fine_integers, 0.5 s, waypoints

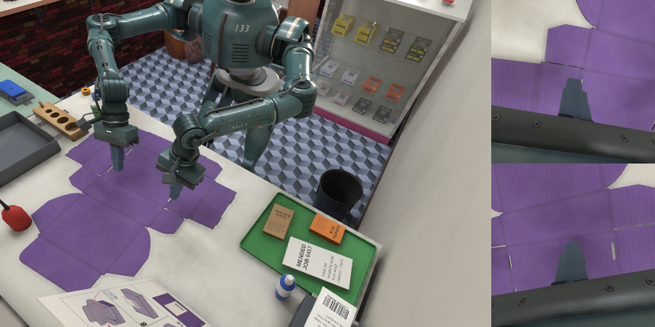R 635 -48 857, 40 16 -90, 7 -99 -14, 0. L 635 143 856, 22 -15 -96, -3 -99 15, 0. Base. Camera 977 467 1495, -62 -25 -74, -45 89 8
63529,-4752,85716,-29203,-629,-6254,0,63521,14261,85642,29738,-242,3303,0,0,0,0

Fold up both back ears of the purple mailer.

63566,-9293,90180,-30661,-131,-6537,38,63418,18737,90073,31216,9,3414,38,-2,0,-2
